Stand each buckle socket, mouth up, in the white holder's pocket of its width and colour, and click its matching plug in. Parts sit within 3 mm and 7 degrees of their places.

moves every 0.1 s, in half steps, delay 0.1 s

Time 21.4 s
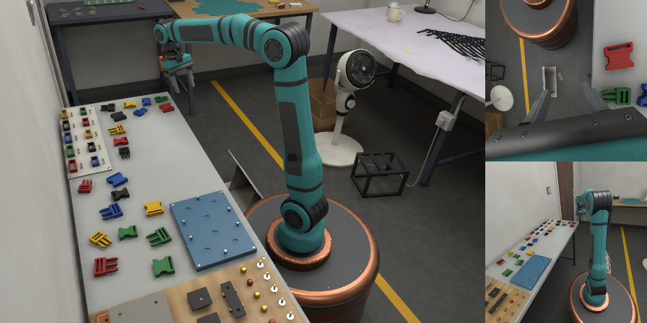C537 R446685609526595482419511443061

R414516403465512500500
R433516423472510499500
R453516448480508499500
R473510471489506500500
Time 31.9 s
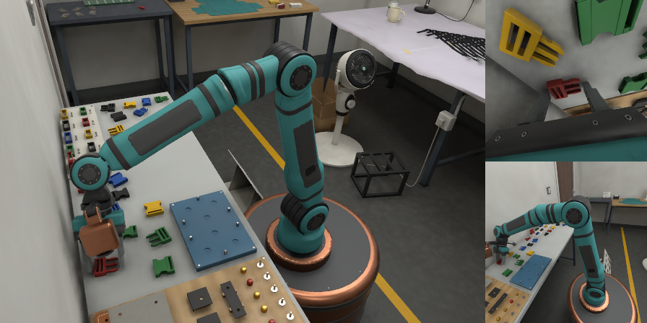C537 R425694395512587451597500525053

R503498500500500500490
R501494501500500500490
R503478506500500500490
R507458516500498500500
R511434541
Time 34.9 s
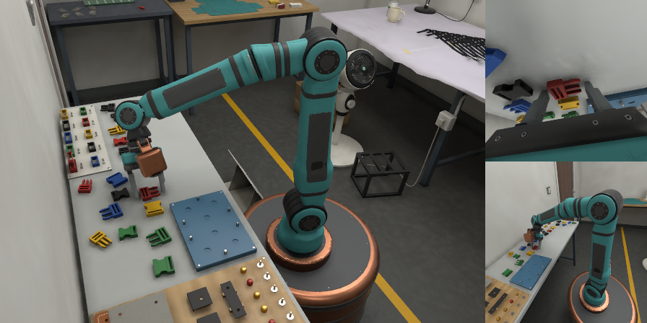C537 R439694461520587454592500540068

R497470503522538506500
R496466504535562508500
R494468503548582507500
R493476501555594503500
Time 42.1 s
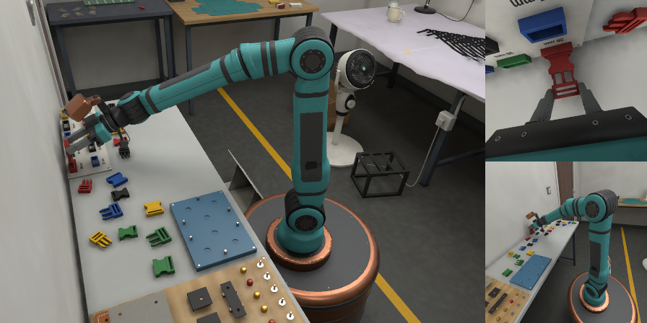C537 R373674490416539463540500408047

R501540499
R503528500
R503512500
R503498500
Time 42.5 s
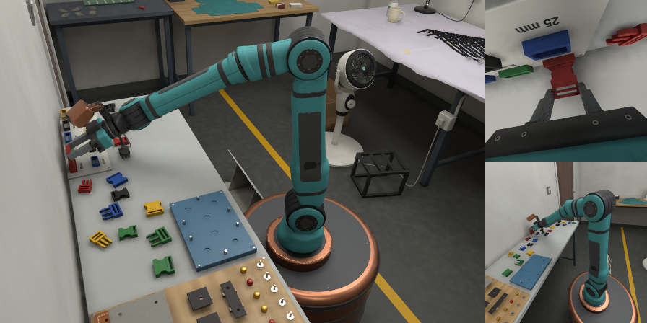C537 R373679490415538463540500408047

R501486499
R501484499
hold
hold
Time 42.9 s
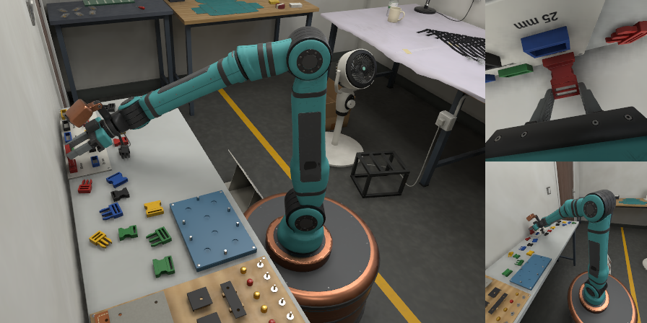C537 R373678489416539463540500408047

hold
hold
R503502500
R503508500
hold
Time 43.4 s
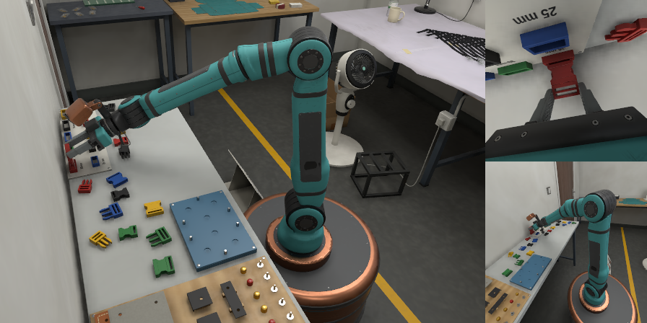C537 R373677489416539463540500408047

R503504500500500500515
R503500500
hold
hold
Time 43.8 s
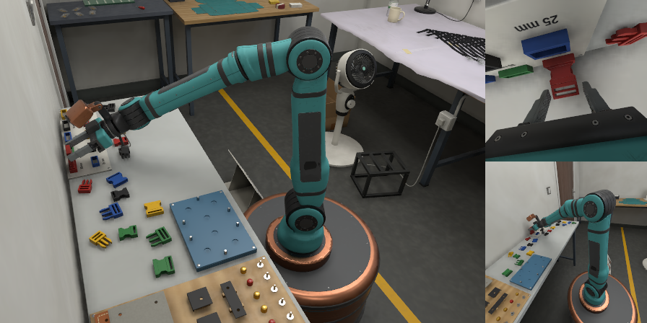C537 R373679489416539463540500408062

R504494502
R508476503
R517456506500498500500
R525440504503492494500
R534436501506482489500
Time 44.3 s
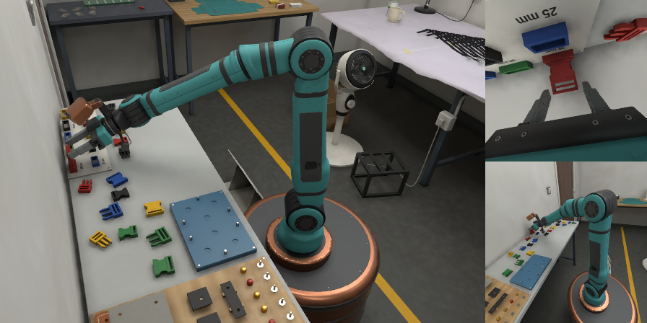C537 R374675490416539462541500409062

R538454494513468476500
R541474491519454468500
R547494486530442458500
R554508482540430455500
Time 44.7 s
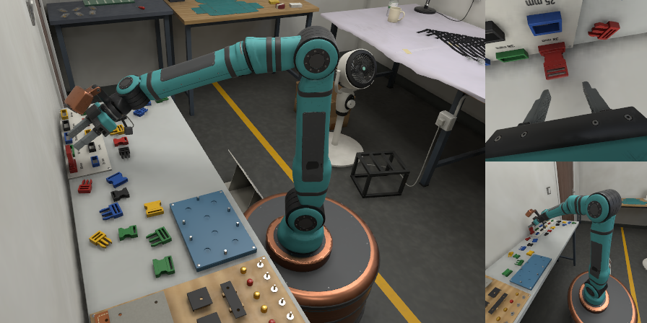C537 R380668489429551452556500417062

R560516479550420451500
R564520478558414454500
R566522477565412458500
R564524475570410467500
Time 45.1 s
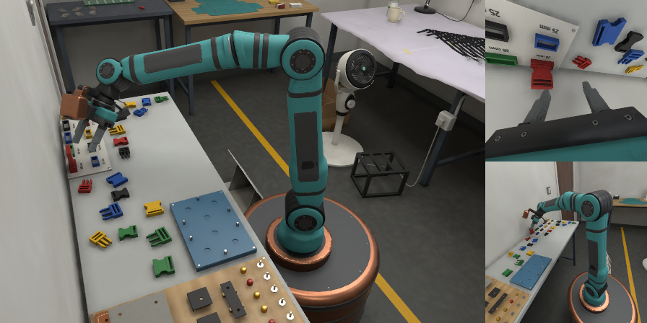C537 R388671485467578448585501448062

R563524474573410475500
R562526472575408484500
R563528471575408492500
R562530469575408504500
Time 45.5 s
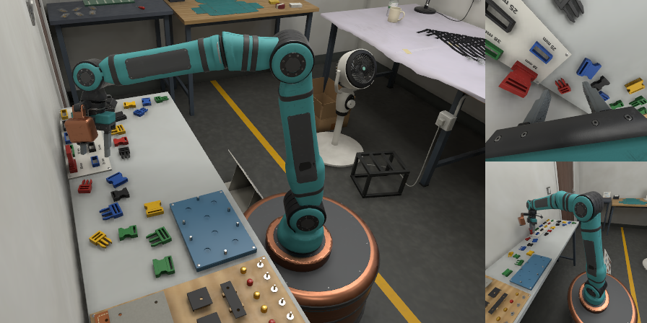C537 R398676481497597475600502494062

R562532469573410514500
R559534469570412522500
R553534472563418526500
R546534476554428529500
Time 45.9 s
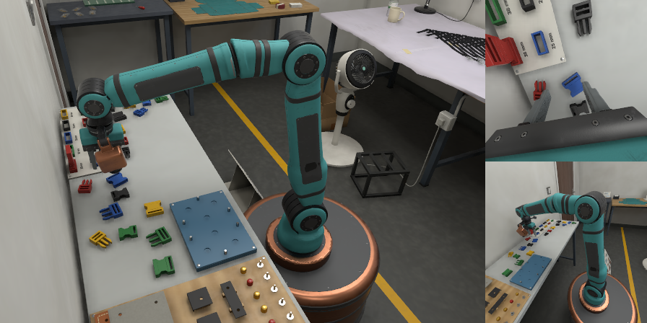C537 R407681477492599513590501543062

R539532480542440527500
R530532485529456522500
R522526488518470516500
hold
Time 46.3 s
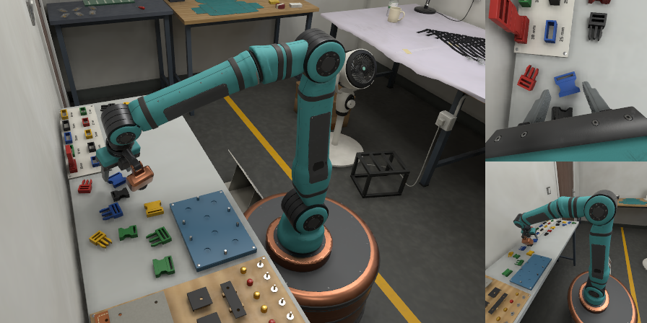C537 R413687474472591529572500569062

hold
hold
hold
hold
R504516502
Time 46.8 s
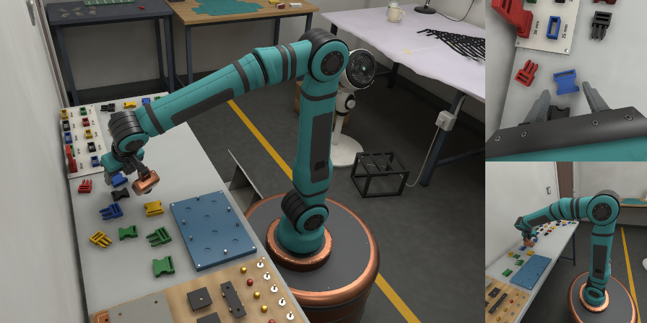C537 R414689473468590530569500573062

R504530502
R504534502
R503524500
hold
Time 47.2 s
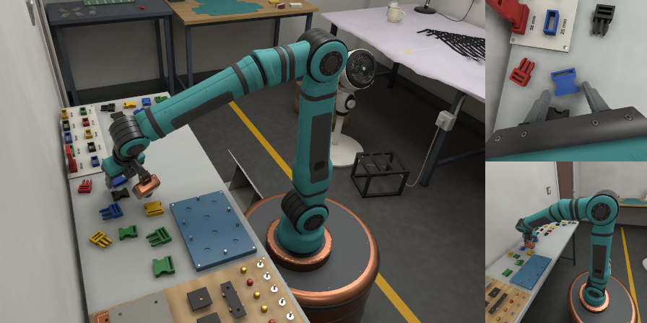C537 R414693473468590530569500572062

R503502500500498500460
R503498500500498500460
R503498500500500500460
R501498501500500500490
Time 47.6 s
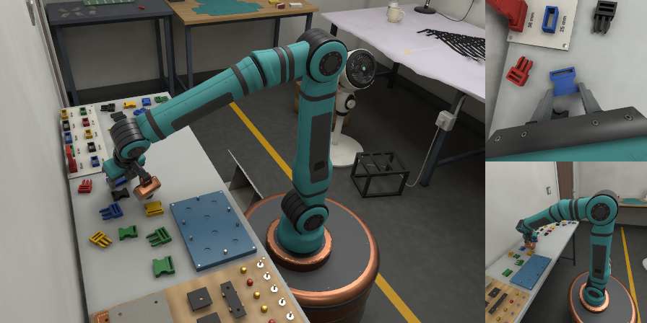C537 R414694473468590530569500573046

R501496501500502500490
R496480507496506498490
R485464517490514493500
R468448536479530487500
R449442554467548479500
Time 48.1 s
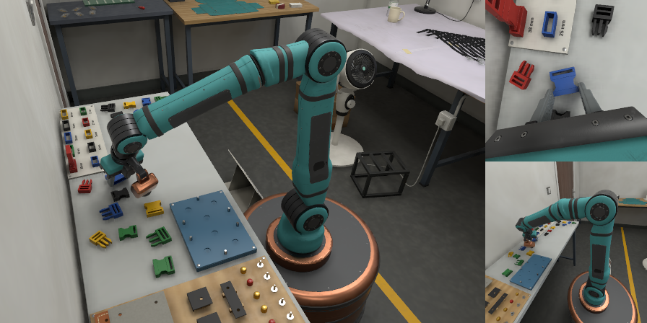C537 R413691475471591529572501570046

R431442570454564477500
R418446580444574478500
R414452587437578483500
R411458589435582490500
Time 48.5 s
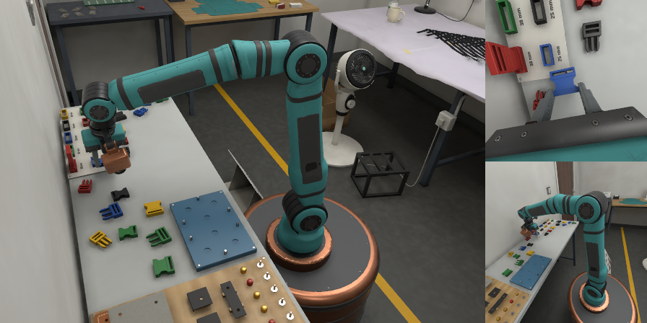C537 R402683485490599511591504541046

R410462591434584497500
R410466591433584505500
R408472589433586514500
R408474592434586521500
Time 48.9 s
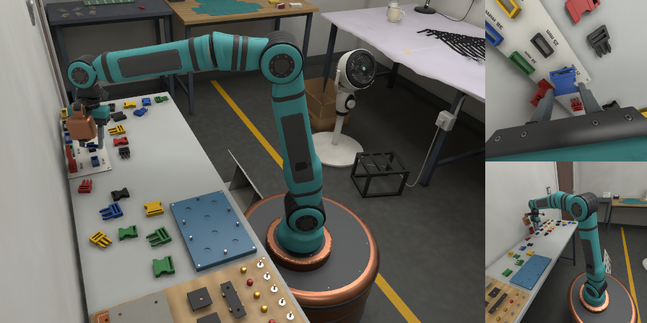C537 R387677499491597479599508494046

R407480591437588529500
R408482592441588534500
R410488591445588541500
R414494587452586545500
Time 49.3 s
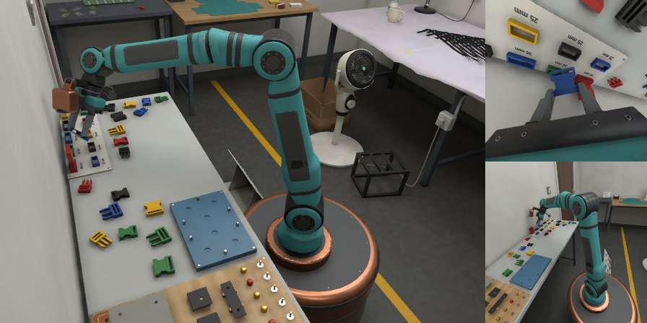C537 R373675511467585459587510452046

R423504578462580544500
R436512569469570540500
R455522551479552530500
R471528536488536522500
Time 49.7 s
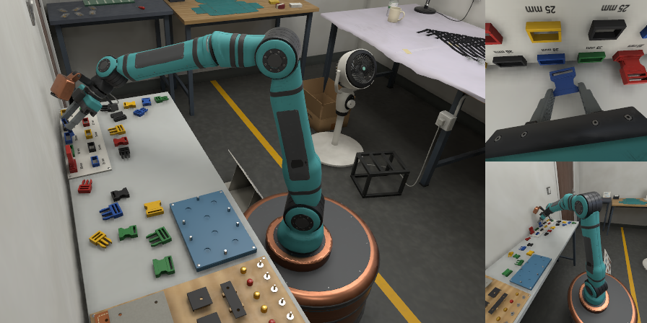C537 R359675525430562464552509415046

R487524521495522513500
hold
hold
hold
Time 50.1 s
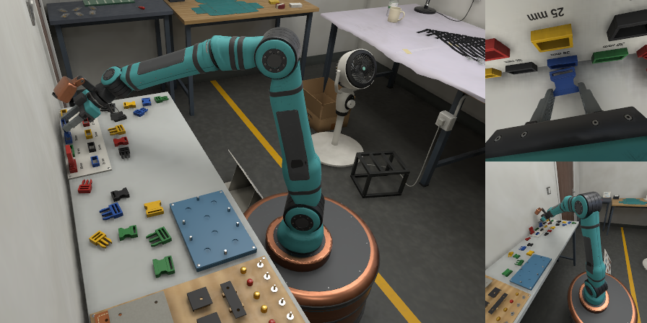C537 R356679528422555471540509409046

hold
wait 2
R501504499
R502508496501498501500
R499510493
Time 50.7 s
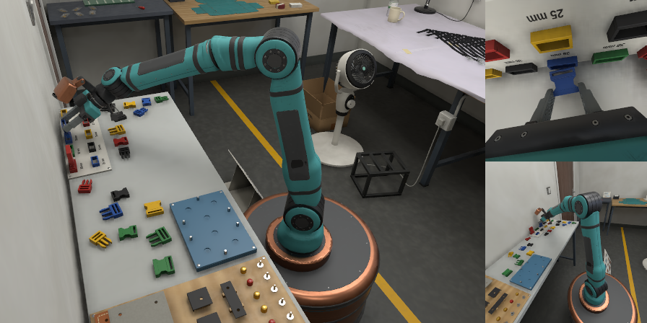C537 R356679528422555471540509409046

R499506490
R500506492497500503500
R503508497491500505500
R507514504480500511500
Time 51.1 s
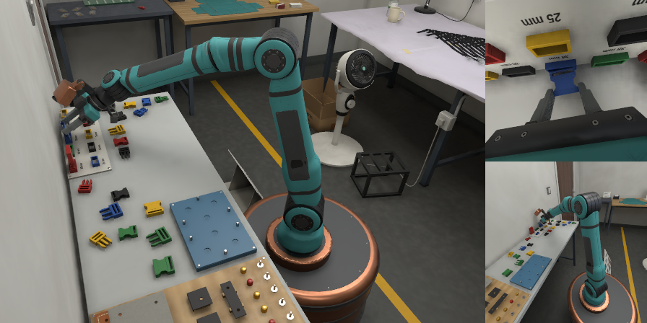C537 R355681527421554471540510409046

R508520509473500515500
R508516509477500513500
R505508506
hold
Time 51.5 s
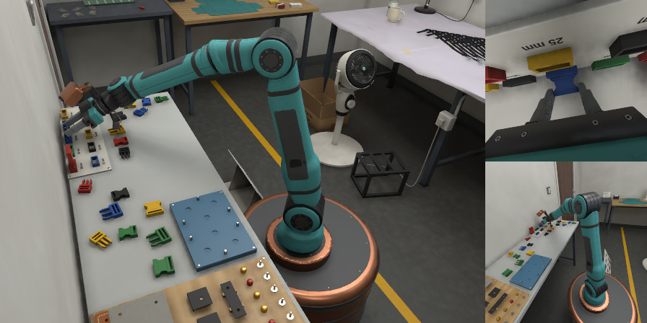C537 R356684528418545465540501408046

hold
hold
hold
R503500500500500500512
hold
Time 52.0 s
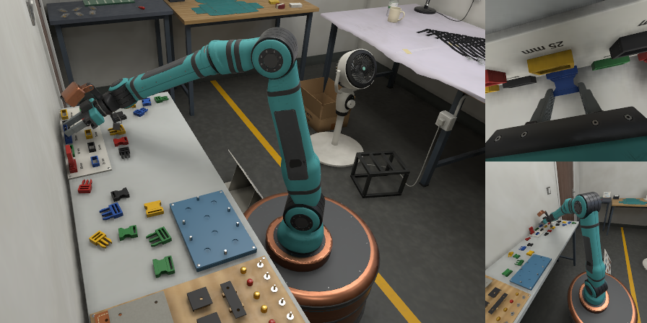C537 R356684528417544465540501408046

hold
R503496500
R507484502
R513462505
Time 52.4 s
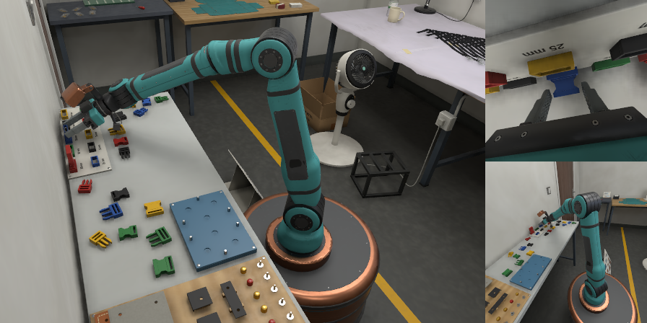C537 R356684528417544465540501408058

R534442495501498499500
R563432479502498496500
R595440452502496493500
R620462420505496490500
